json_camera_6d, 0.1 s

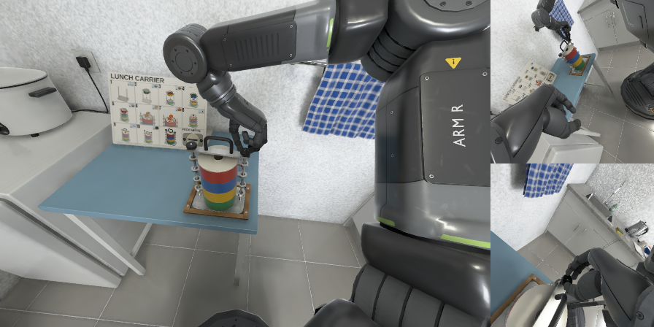R 1 -44 419, -8 74 67, 99 2 10, 12, tips 15 33 125, 24 60 125, 6 59 124, -10 40 65, -22 39 60. L -469 95 108, -7 74 67, -70 44 -57, 5, tips 15 -32 124, 15 -62 126, 6 -43 74, -10 -40 66, -22 -39 59. Base. Head -31 35. Camera 1282, 8 -74 -67
{"right": {"position": [0.001, -0.044, 0.419], "rotation": [-0.063, -0.676, 0.734, 0.995, 0.016, 0.100], "gripper": 0.012, "thumb": [0.015, 0.033, 0.125], "index": [0.024, 0.060, 0.125], "middle": [0.006, 0.059, 0.124], "ring": [-0.010, 0.040, 0.065], "little": [-0.022, 0.039, 0.060]}, "left": {"position": [-0.469, 0.095, 0.108], "rotation": [0.715, 0.507, -0.482, -0.695, 0.444, -0.565], "gripper": 0.005, "thumb": [0.015, -0.032, 0.124], "index": [0.015, -0.062, 0.126], "middle": [0.006, -0.043, 0.074], "ring": [-0.010, -0.040, 0.066], "little": [-0.022, -0.039, 0.059]}, "base": [0.000, 0.000, 0.000], "head": [-0.548, 0.604]}

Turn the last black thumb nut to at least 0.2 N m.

{"right": {"position": [0.000, -0.040, 0.423], "rotation": [-0.056, -0.676, 0.735, 0.995, 0.022, 0.097], "gripper": 0.013, "thumb": [0.015, 0.033, 0.124], "index": [0.024, 0.060, 0.125], "middle": [0.006, 0.063, 0.127], "ring": [-0.010, 0.040, 0.065], "little": [-0.021, 0.039, 0.059]}, "left": {"position": [-0.469, 0.095, 0.108], "rotation": [0.715, 0.507, -0.481, -0.695, 0.443, -0.566], "gripper": 0.006, "thumb": [0.015, -0.032, 0.124], "index": [0.015, -0.062, 0.126], "middle": [0.006, -0.044, 0.074], "ring": [-0.010, -0.040, 0.067], "little": [-0.021, -0.039, 0.060]}, "base": [0.000, 0.000, 0.000], "head": [-0.548, 0.604]}
